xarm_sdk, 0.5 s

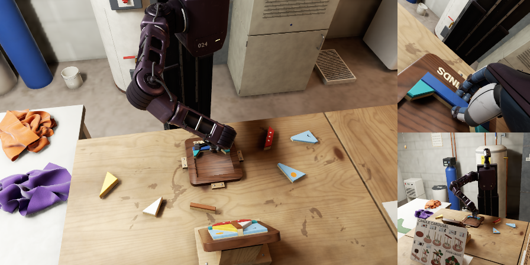R 386 -138 31, -1 -2 -100, -94 35 1, 13, tips 13 26 104, 20 51 105, 6 51 105, -8 36 47, -18 35 43. Base. Camera 908 -470 874, -55 30 -78, 47 88 0
arm.set_servo_cartesian([386.2, -138.4, 31.4, 179.7, -1.2, -110.2])
arm.set_gripper_position(134)
arm.move_thumb(12.9, 26.0, 104.0)
arm.move_index(20.0, 51.1, 105.2)
arm.move_middle(5.6, 51.5, 104.6)
arm.move_ring(-8.2, 35.8, 46.9)
arm.move_little(-18.4, 34.8, 42.8)
base.move(0.0, 0.0, 0.0)

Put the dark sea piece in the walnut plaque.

arm.set_servo_cartesian([385.4, -138.0, 34.4, 179.7, -1.2, -110.2])
arm.set_gripper_position(209)
arm.move_thumb(11.9, 22.5, 104.1)
arm.move_index(20.1, 54.7, 105.2)
arm.move_middle(5.4, 54.7, 104.7)
arm.move_ring(-8.2, 35.5, 47.1)
arm.move_little(-18.1, 34.8, 42.8)
base.move(-0.1, 0.0, 0.0)
